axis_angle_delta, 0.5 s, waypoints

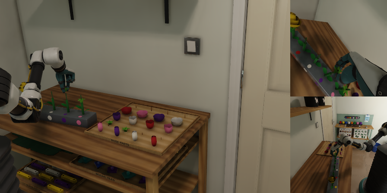R 663 -185 177, 0 0 -100, 100 -9 0, 10, tips 15 33 125, 24 58 125, 6 58 125, -10 42 60, -21 41 54. Base. Camera -790 -646 693, 93 4 -37, 2 -100 -5

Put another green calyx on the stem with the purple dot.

position: 0.1 -0.1 -0.6; gripper: 0.0; thumb: 0.0 0.6 -0.2; index: -0.1 -0.4 -0.1; middle: 0.0 -0.2 -0.1; ring: 0.0 -0.1 0.0; little: 0.0 0.0 0.0
base: 0.0 0.0 0.0
